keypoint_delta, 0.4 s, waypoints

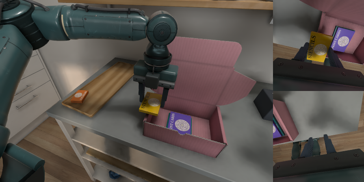R 349 252 153, 0 100 -1, 94 -1 -34, 32. L 50 273 302, -1 100 0, 94 1 -33, 57. Base. Head 22 38. Camera 1214, 0 62 79, 100 0 0

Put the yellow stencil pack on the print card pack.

R499501500500499501500499501 L585511481498499503506501498 B500500500 E499500
